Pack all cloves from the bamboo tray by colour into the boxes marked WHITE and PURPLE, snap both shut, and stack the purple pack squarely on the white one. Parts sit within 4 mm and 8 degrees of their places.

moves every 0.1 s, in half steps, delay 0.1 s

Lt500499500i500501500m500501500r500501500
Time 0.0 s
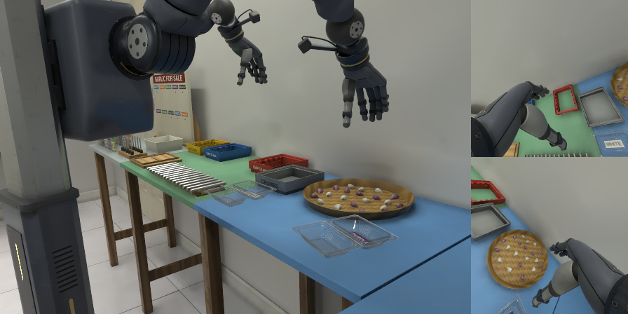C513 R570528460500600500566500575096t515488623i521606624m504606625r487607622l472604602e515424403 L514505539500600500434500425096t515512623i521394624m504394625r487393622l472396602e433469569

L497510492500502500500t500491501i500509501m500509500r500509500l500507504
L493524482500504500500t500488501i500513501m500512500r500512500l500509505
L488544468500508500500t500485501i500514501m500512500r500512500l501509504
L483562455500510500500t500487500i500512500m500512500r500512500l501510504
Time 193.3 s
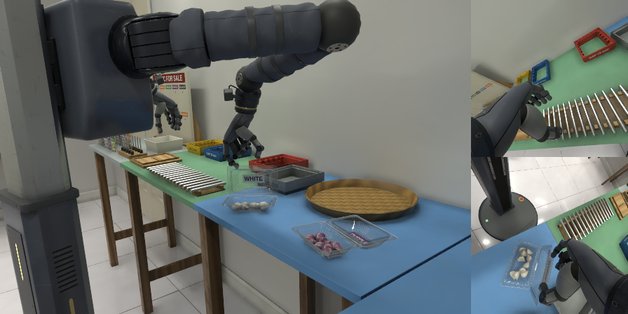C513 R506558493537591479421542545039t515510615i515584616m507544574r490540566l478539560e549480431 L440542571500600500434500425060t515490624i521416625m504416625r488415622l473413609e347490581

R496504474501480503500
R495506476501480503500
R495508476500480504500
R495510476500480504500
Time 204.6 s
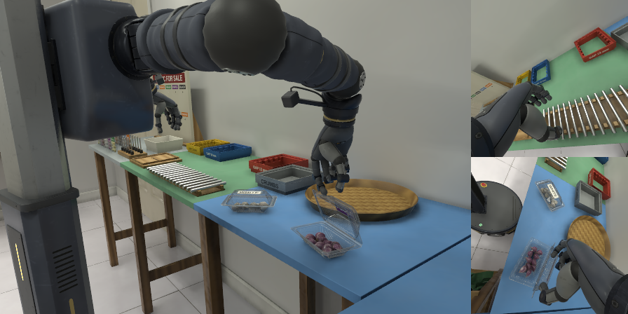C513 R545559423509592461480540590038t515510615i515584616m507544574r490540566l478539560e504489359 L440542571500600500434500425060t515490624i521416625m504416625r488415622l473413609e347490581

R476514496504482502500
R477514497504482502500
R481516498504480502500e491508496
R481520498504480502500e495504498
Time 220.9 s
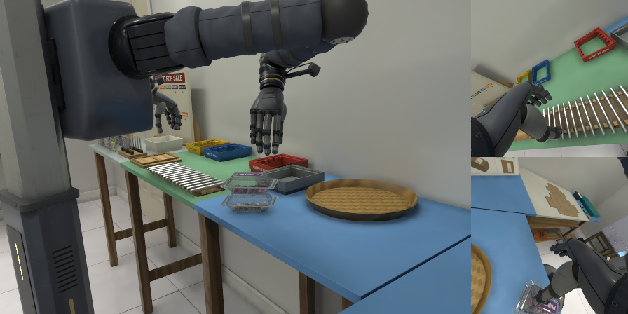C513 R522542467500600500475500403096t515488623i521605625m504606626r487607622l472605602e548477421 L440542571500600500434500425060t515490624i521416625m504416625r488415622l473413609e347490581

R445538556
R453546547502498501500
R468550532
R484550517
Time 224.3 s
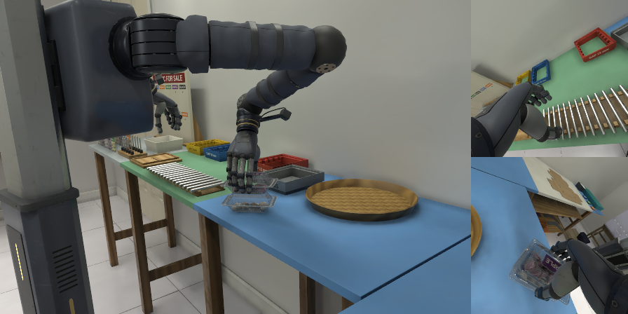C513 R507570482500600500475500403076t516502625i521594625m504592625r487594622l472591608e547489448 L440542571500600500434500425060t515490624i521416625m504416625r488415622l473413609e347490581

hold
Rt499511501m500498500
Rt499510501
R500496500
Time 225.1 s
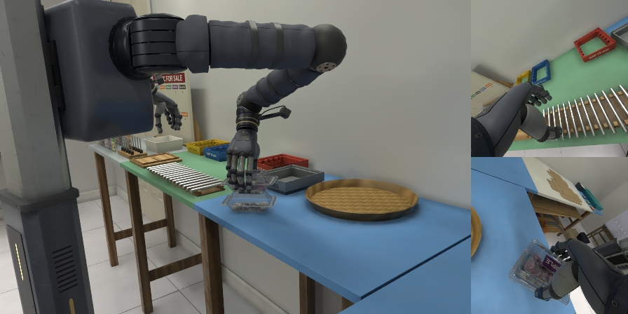C513 R507568482500600500475500403076t515501625i521593626m504591625r487593621l472590609e547489448 L440542571500600500434500425060t515490624i521416625m504416625r488415622l473413609e347490581

R497506501
R498508499
R500508500
R500506500
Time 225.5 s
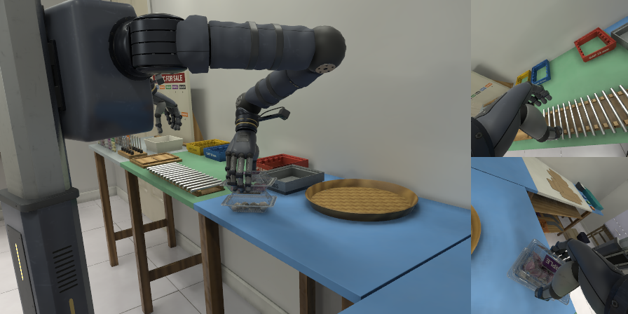C513 R507570482500600500475500403076t515501625i521593626m504591625r487593621l472590609e547490449 L440542571500600500434500425060t515490624i521416625m504416625r488415622l473413609e347490581

R500504500
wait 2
Rt500509500i500495500m500499500
Rt500503500i500498500r500499500
Rt500499500i500501500m500501500r500501500l500501500
Rt500498500i500502500m500502500r500502500
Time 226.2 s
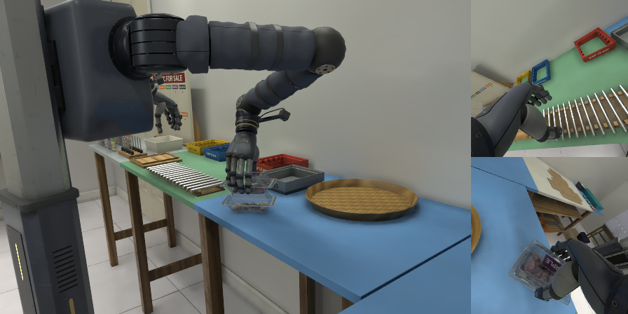C513 R507570482500600500475500403077t515500624i521594625m504591625r487593621l472590609e547490449 L440542571500600500434500425060t515490624i521416625m504416625r488415622l473413609e347490581

Rt500497500i500503500m500504500r500504500l500503499
Rt500496500i500504500m500505500r500505500l500504498
Rt500490499i500507500m500513500r500512500l500510495
hold
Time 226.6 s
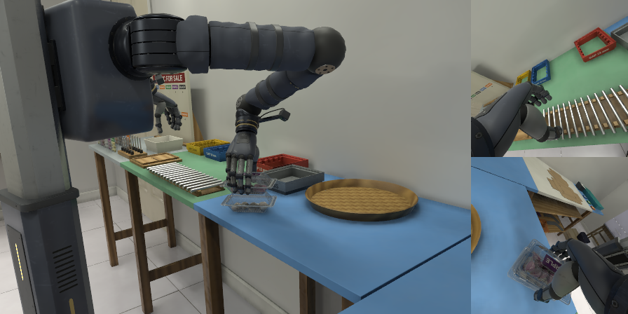C513 R507570482500600500475500403087t515495624i521599625m504596625r487599622l473593608e547490449 L440542571500600500434500425060t515490624i521416625m504416625r488415622l473413609e347490581

Ri500505499l500508496
Rl499506497
Rm500501500l499506497
Rl499506497
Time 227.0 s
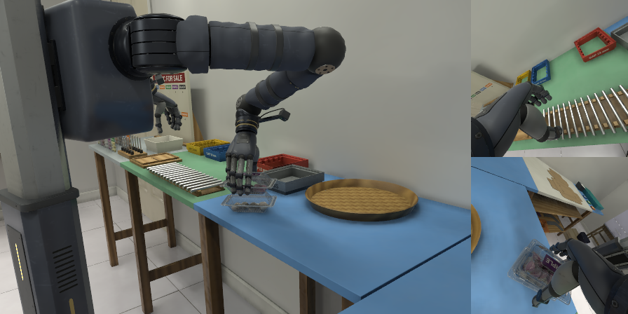C513 R507570482500600500475500403096t515488623i521605624m504606625r487607622l473600605e547490449 L440542571500600500434500425060t515490624i521416625m504416625r488415622l473413609e347490581

R500496500
R500482500
R501462498
R504438495
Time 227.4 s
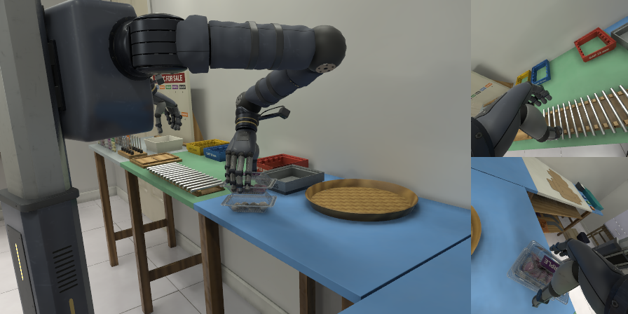C513 R507568483500600500475500403096t515488623i521605624m504606625r487607622l472605602e547489448 L440542571500600500434500425060t515490624i521416625m504416625r488415622l473413609e347490581

R512420488e505452469
R532422468
R550434446
R562448433
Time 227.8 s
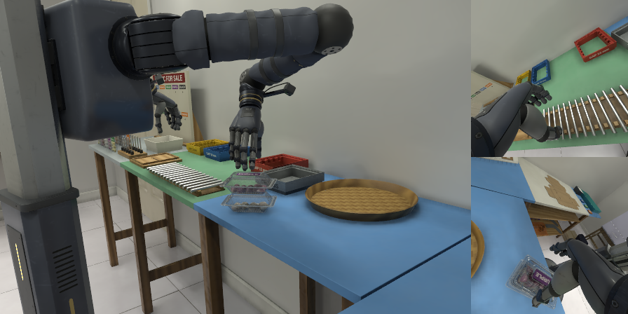C513 R512551478500600500476500403096t515488623i521605624m504606625r487607622l472605602e548481440 L440542571500600500434500425060t515490624i521416625m504416625r488415622l473413609e347490581

R567458431
R560466439
R548474451e488492433
R537482466
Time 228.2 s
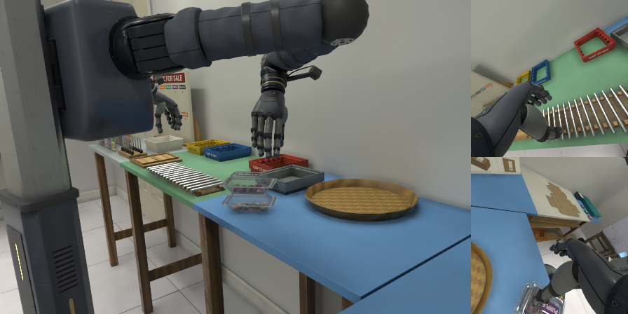C513 R525543464499600500475500403096t515488623i521605624m504606625r487607622l472605602e547478418 L440542571500600500434500425060t515490624i521416625m504416625r488415622l473413609e347490581

R526486476
R513494486
R504498495
hold
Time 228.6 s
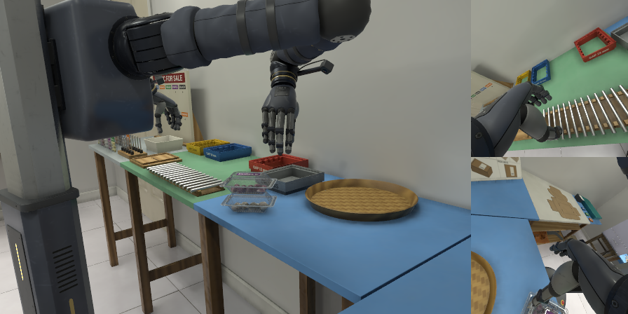C513 R530540459500600500475500403096t515488623i521605624m504606625r487607622l472605602e546477410 L440542571500600500434500425060t515490624i521416625m504416625r488415622l473413609e347490581

hold
hold
hold
hold
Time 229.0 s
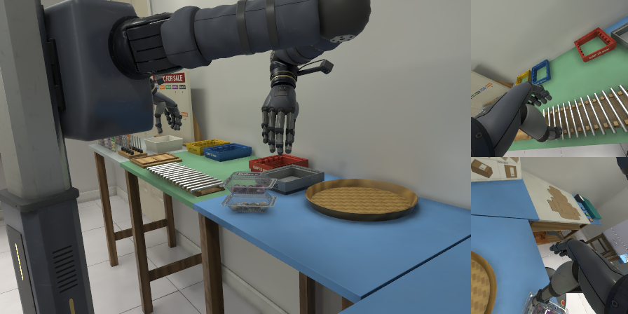C513 R530540459500600500475500403096t515488623i521605624m504606625r487607622l472605602e546477410 L440542571500600500434500425060t515490624i521416625m504416625r488415622l473413609e347490581

hold
hold
hold
hold
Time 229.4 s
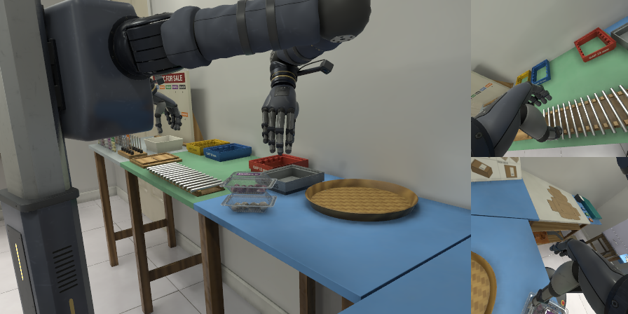C513 R530540459500600500475500403096t515488623i521605624m504606625r487607622l472605602e546477410 L440542571500600500434500425060t515490624i521416625m504416625r488415622l473413609e347490581

hold
hold
hold
hold
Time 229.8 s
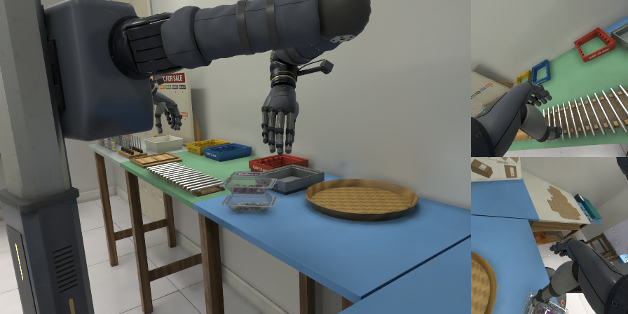C513 R530540459500600500475500403096t515488623i521605624m504606625r487607622l472605602e546477410 L440542571500600500434500425060t515490624i521416625m504416625r488415622l473413609e347490581

done
